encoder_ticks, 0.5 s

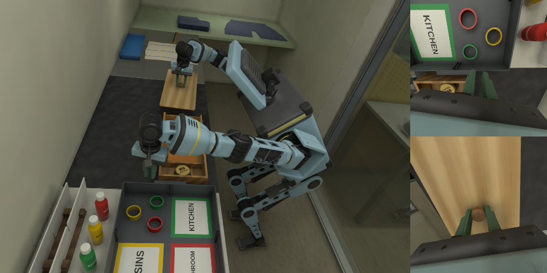R joints 150 64 -88 101 104 -109 -38, 499 -375 102, 1 -1 -100, 98 -20 1, 29. L joints 149 15 -102 20 -78 107 -106, 699 319 138, 0 0 -100, 93 -36 0, 15. Torso joints 220. Base. Camera 740 1001 874, -24 -75 -62, -97 19 14
3755,2774,1047,3202,3228,808,1614,29,3746,2223,891,2276,1165,3266,837,15,220,0,0,2048

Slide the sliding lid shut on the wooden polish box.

3748,2795,1024,3268,3229,842,1604,0,3747,2224,891,2279,1165,3267,838,15,220,0,0,2048
